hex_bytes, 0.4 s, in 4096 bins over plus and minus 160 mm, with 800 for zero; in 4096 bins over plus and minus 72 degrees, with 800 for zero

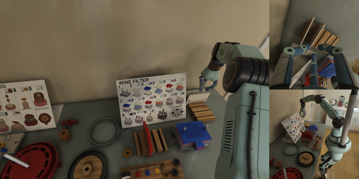R 434 539 577, 0 100 -1, 16 -1 -99, 26, tips 0 -21 147, 18 10 146, -18 10 146. Base. Head -9 44. Camera 1561, 0 69 72, 100 0 0

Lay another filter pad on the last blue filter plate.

8017FB852800800800D22800800800800800800800800800800800800800800
